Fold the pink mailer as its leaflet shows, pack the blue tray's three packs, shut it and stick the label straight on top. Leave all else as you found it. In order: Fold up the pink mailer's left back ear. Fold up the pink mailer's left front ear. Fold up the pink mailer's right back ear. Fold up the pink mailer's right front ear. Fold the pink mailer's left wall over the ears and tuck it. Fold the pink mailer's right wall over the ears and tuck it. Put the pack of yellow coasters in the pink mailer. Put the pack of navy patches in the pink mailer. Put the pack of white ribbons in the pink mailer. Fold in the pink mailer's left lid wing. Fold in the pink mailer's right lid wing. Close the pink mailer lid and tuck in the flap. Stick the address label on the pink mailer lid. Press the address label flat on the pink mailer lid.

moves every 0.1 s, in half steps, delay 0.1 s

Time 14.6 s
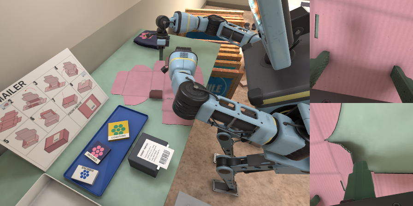C549 R509653477496595469510532594000e587609499 L532661417500600500511500599098e528598340

R493480435531498497500
R492484433546500495500
R493496435546500495500
R492510438529500496500
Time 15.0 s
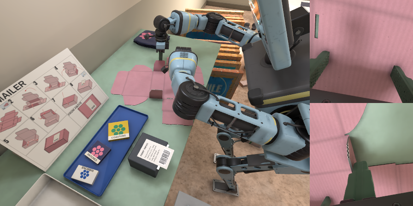C549 R508648463499600492510508599000e582604494 L532661417500600500511500599098e528598340

R492522444
R495536454
R496544462
R496546476500500500500
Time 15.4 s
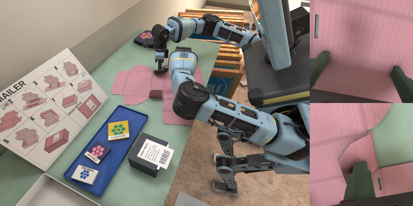C549 R507654452500600500510500600000e575603487 L532661417500600500511500599098e528598340

R497534488
R499482507
R504426524e516458510
R523402540
